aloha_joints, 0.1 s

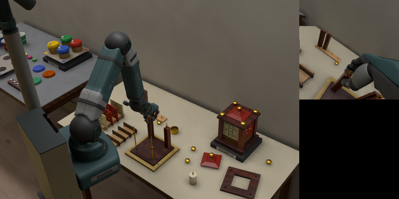R joints -26 44 127 -31 16, 482 234 152, -1 18 -98, 97 23 3, 19, tips 16 31 124, 24 65 126, 7 65 126. Torso joints 753. Base. Camera -295 -1039 1361, 42 69 -59, 82 -56 -7
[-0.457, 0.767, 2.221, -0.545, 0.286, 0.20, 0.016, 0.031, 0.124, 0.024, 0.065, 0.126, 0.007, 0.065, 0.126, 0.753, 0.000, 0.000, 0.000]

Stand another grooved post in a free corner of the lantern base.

[-0.460, 0.772, 2.232, -0.582, 0.268, 0.05, 0.016, 0.033, 0.124, 0.023, 0.063, 0.125, 0.007, 0.063, 0.125, 0.753, 0.000, 0.000, 0.000]
